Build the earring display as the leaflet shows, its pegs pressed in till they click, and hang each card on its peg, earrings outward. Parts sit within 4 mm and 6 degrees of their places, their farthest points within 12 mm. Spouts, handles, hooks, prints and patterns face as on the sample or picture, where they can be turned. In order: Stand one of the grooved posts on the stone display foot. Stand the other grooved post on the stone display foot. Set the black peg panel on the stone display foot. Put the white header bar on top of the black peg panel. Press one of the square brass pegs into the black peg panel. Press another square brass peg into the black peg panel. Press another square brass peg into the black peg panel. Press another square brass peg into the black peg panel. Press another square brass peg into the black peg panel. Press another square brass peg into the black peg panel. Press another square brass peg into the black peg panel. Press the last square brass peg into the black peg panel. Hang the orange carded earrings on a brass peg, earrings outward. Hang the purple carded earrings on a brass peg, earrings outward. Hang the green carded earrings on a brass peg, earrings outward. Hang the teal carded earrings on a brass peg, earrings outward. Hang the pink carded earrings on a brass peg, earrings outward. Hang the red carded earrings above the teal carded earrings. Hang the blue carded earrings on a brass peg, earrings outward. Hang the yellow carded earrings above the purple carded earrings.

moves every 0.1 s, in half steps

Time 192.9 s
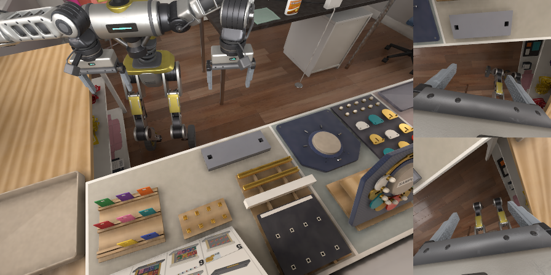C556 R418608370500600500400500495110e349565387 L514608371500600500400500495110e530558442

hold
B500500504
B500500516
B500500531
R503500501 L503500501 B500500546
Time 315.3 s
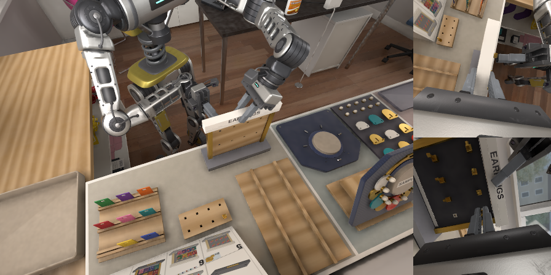C556 R505622347552500415500400500005e419624349 L520613343453586483466500594026e540573424

hold
hold
R502502493
R505502484503498501500 L502512499
R506500479 L502516499
R506500481503500501500 L502518499
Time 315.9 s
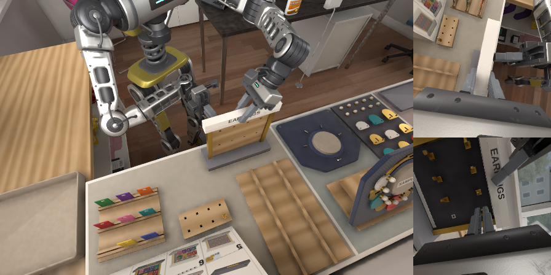C556 R505622345553501415500400499005e419623348 L520613343453586483466500594026e540573424

R506502481 L501520502
R506502481 L501520502502500499500
R506502479 L499522504504502501500
R508500472 L499522509504506501500
R508500468 L497522511
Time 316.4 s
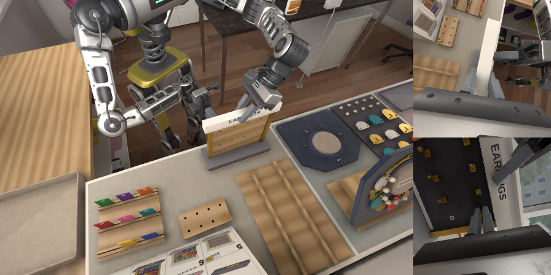C556 R506622342554502416501400498005e418622347 L520613343453586482466501594026e540573424

R507500464 L496522514507508502500
R507500470
R504500475 L496522512509506501500
R502500487 L499522509506502500500
R498502501 L499522504504498499500
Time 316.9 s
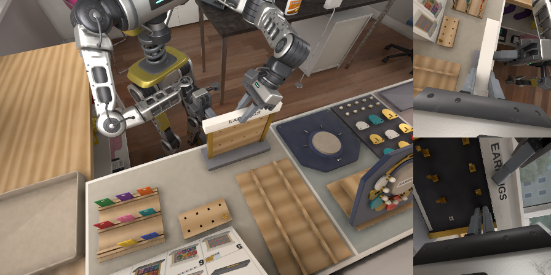C556 R507622341554502416501400498005e418622346 L520613343453586482466501594026e540573424

R499502504 L501522502
hold
hold
R500502500501500502517
hold
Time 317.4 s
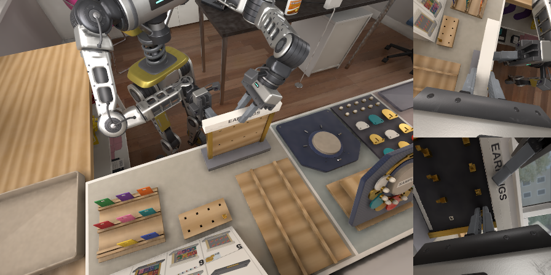C556 R506622342553502415501400499017e418622347 L520613343453586482466501594026e540573424

hold
hold
R498502501
R491502505502500499500e497498497 L502520499
R478510511508500497500e485498499 L502518499
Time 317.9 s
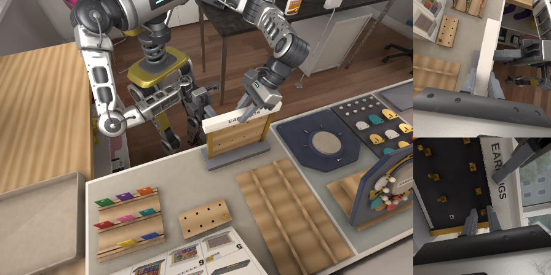C556 R505622343553502415501400498022e418622347 L520613343453586482466501594026e540573424

R461530517519500494500e466504505 L502514499
R442550515535500491500 L503512501
R425568504553502489500 L503510501
R418576483565506485500
R417574460569512486500
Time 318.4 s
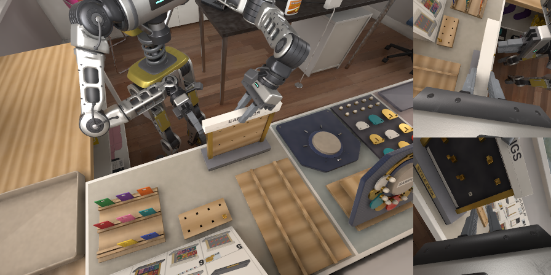C556 R489636344553528420491408462022e400620347 L520613343453586483466500594026e540573424

R426562436569516486487e408422459
R444550415566522489500e429410450
R468538399564528489500
R496528392563532492500
R518520389559536493500
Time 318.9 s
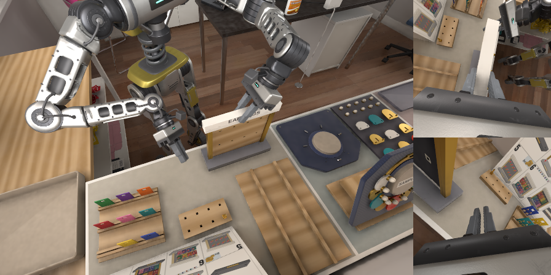C556 R477648321543566438469446422009e385601336 L520613343453586483466500594026e540573424

R534512392555540494500
R546508398551544496500
R556506403549548496500
R563506412544550500500
R566504421539548502500
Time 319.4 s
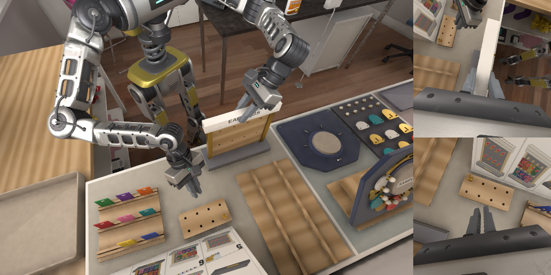C556 R488650296527586458437483424009e405604331 L520613343453586483466500594026e540573424

R566504432532546502500
R561508448527544504500
R559510463523540505500
R555510475520536504500
R545510489514530504500
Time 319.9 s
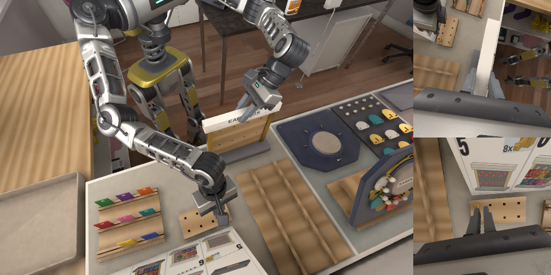C556 R506652280511597477410500456009e439599332 L520613343453586483466500594026e540573424

R532512500509522503500
R515508501505512503500
R504504499501504502500
hold
hold
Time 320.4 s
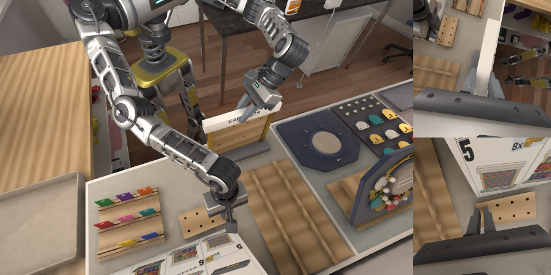C556 R510653280507598481406500466009e448596334 L520613343453586483466500594026e540573424

R500510500
R500522500
R500534500
R499538498
R499532498498500501500
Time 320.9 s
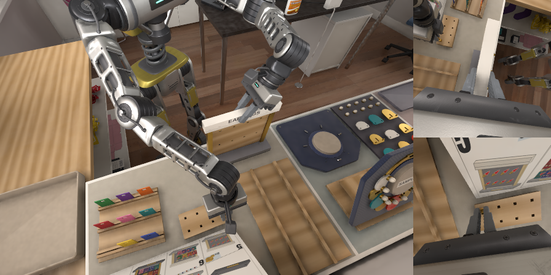C556 R510658280507598481406500465009e449597335 L520613343453586483466500594026e540573424

R500522500
R500512500
R499506498500500500491
hold
R500506500
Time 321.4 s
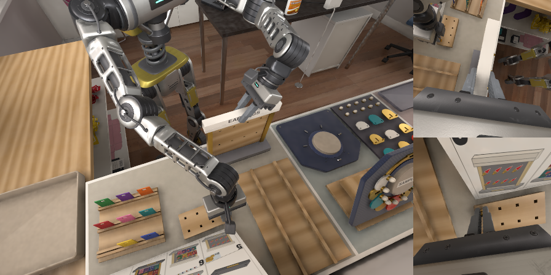C556 R510661280507598480406500465005e450597336 L520613343453586483466500594026e540573424

hold
R500504500
R500496500
R497482499500498500500
R489460497494492500500
R475450500487486500500e430512475
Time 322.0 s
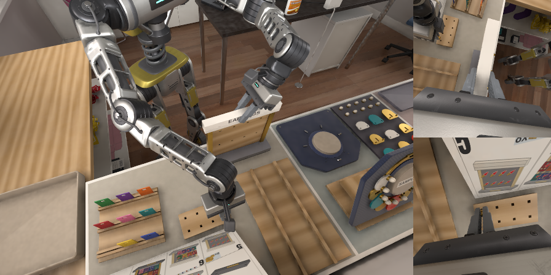C556 R508655280508597476408499462005e446598334 L520613343453586483466500594026e540573424

R458460512482478502500
R449476523477472501500
R444484535472466503500
R439488552466462507500
R436492568463460508500
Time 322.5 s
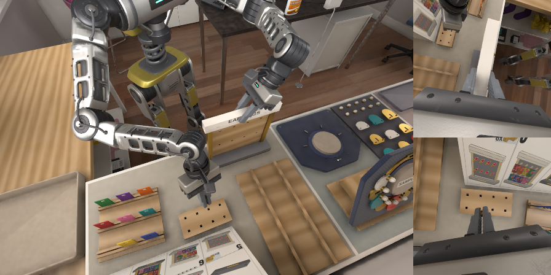C556 R493649290515588455423482439005e418604330 L520613343453586483466500594026e540573424

R436494580460458511500
R440496587456456513500
R449500595453456516500
R459504598449456517500
R473508602447458520500e478518518
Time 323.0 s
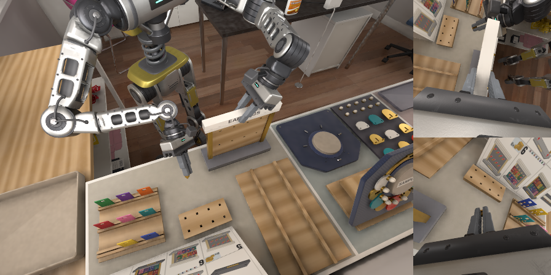C556 R479649315528566430456444430005e396604334 L520613343453586483466500594026e540573424

R487510606447460520500
R511510604445464518500
R533510601442466517500
R559508588441470518500
R580500575439472518500e588556542
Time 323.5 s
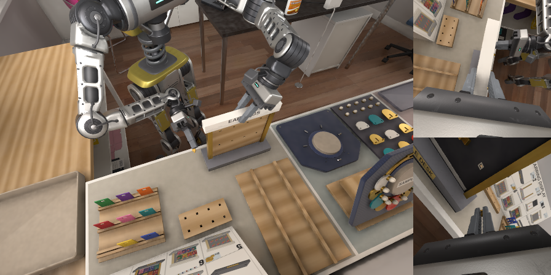C556 R487651341543531415487409461005e404618343 L520613343453586483466500594026e540573424

R592480554438476516500e594536530
R589464534444482515500e587516520
R568462513457488510500e560504510
R543468503471492508500e527502506
R519482500486496503500
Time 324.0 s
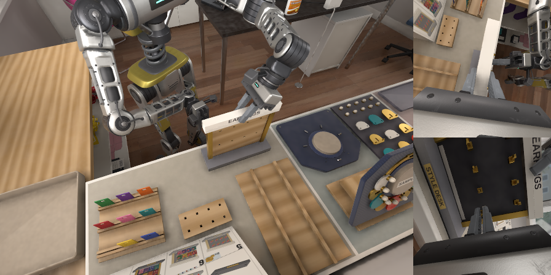C556 R504644347552502415500400498005e423623348 L520613343453586483466500594026e540573424

hold
R500500500500500500500
R499502498
R501502496
R505502490 L502512499
R507502483 L502514499
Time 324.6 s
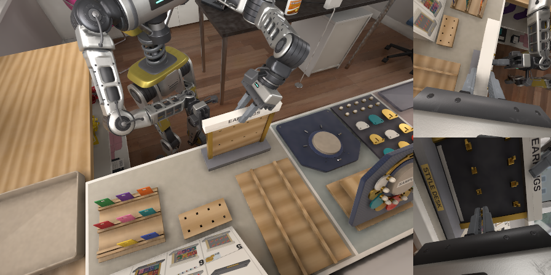C556 R505643346553500415500400500005e423623348 L520613343453586483466500594026e540573424

R508502479 L502518499
R506502479503498501500 L502522499
R506502481 L500524500
R507502483 L501526502502500499500
R506500481 L499526503502502499500
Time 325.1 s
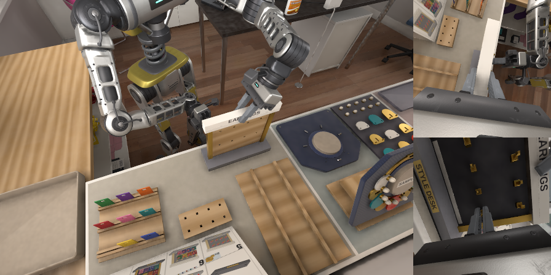C556 R506643343554501416501400499005e422622346 L520613343453586482466501594026e540573424

R508500474 L499526504504504499500
R508500468 L499526504504506501500
R510500465 L498526507
R508500468 L498526507
R505500477 L499526504
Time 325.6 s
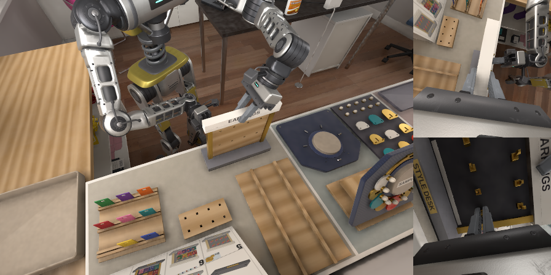C556 R506643341554502416501400499005e422621346 L520613343453586482467501594026e540573424

R503502489 L501526502504500499500
R499502498 L500526500504498499500
R500502500
R500502500 L500526500502498499500
hold
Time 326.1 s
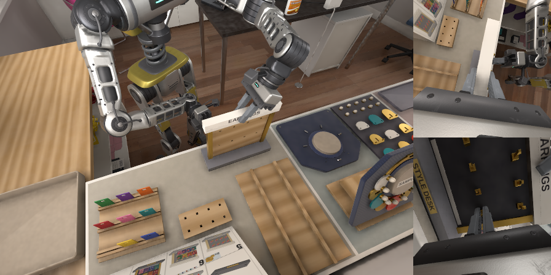C556 R506643342554501416501400499005e422622346 L520613343453586482466501594026e540573424

R500502500500502500500
hold
hold
R500502500500500500517
hold
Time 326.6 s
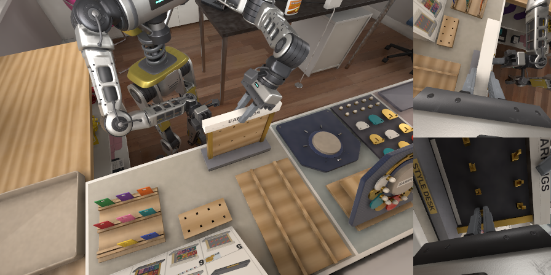C556 R506643342553501415501400499007e422622346 L520613343453586482466501594026e540573424

hold
hold
R500502500
R492502503 L502522499
R483500506 L502520499
R462500506504500499500 L502514499
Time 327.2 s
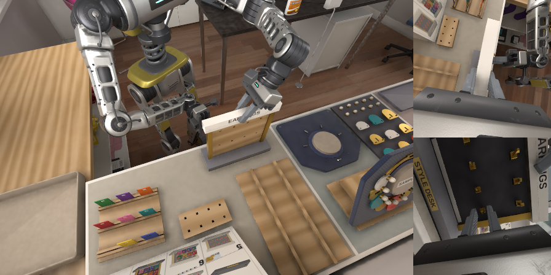C556 R504643343553501415501400499022e421622347 L520613343453586482466501594026e540573424

R442500504511502494500e458492487 L502510499502498499519
R430498492523504482500e444484483 L502506499
R428496480537508471500e432478480 L500496500
R431498470547512463500e429472482
R439500463552514460532e430466481
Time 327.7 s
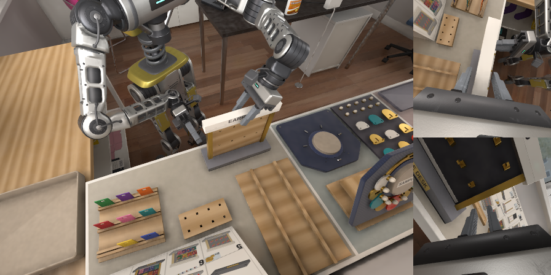C556 R487642340550513414481405474022e405617342 L520614343453587482465500594045e540574424

R448500456554516459500e434460480 L504494501
R454500450554520459500e441456480 L507488502
R458500444554524459500e447452480 L515470506
R464500442554528459500e452450482 L525456511
R471500438552530460500e458448482 L540446518
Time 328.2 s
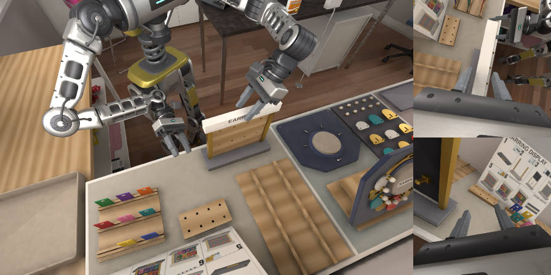C556 R475642328544535417445437444054e389605337 L523609344453587482465500594045e541570425

R475502437548534461500e467450484 L555446526
R479502435546536461500 L571452535
R484500438545536464500 L583460546
R489500447539534470500 L592472554
R492500458530528477500 L594480555
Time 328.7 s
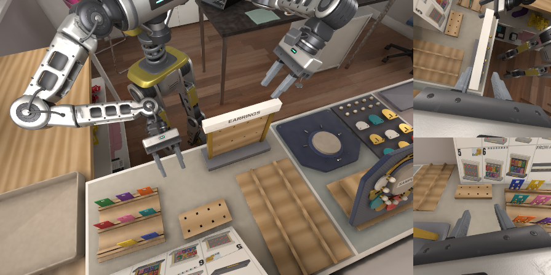C556 R469642310534557425412490453054e383594334 L543596354453587482465500594045e547564431

R496500476518516485500 L592488556
R497500491 L585492552
R499502498502502499500 L564496540
L540498525
L520500510
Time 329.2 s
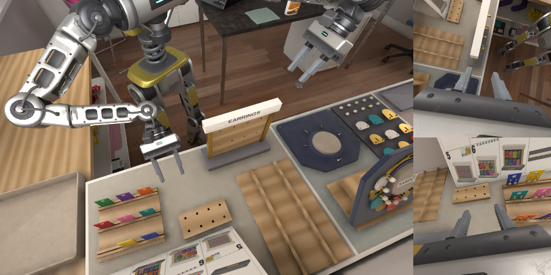C556 R469642307532561428409500459054e382592333 L562594366453586482465500594045e550561435

hold
hold
hold
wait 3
R499500503
hold
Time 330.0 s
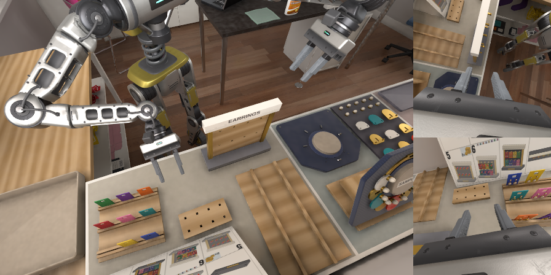C556 R469642307532561428409500459054e382592333 L563594366453587482465500594045e550560435

hold
hold
B497500495
B488500480
L497500499 B476501463
R494498500 L493496498 B469501453
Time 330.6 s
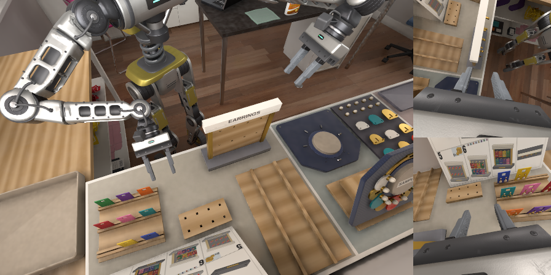C556 R462642308529561427407500463054e373592340 L559594364452586484469500595045e545560432

B471501456
B481501470
R506500498
L509504501
R504502499
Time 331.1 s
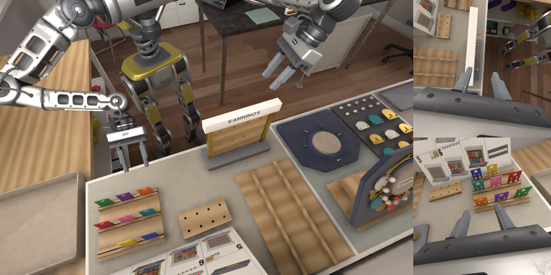C556 R439642314521561424404500473054e357592353 L541594359451587489479500598045e538560429

hold
hold
hold
hold
R504514488
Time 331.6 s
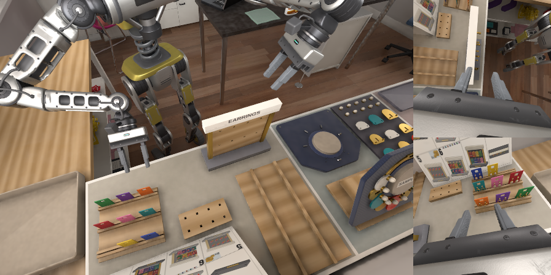C556 R439642314521561424404500473054e358592353 L542594359451587489479500598045e538560429

R507532477500498500500
R511552469
R511564465499498498500
R513560462
R512546460
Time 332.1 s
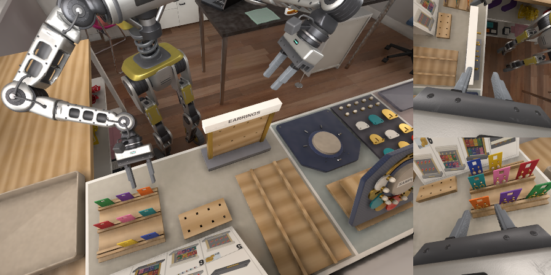C556 R442657305523561424404501472054e361599354 L542594359451587489479500598045e538560429

R510528467
R505518477
R503508489
R501502497
hold
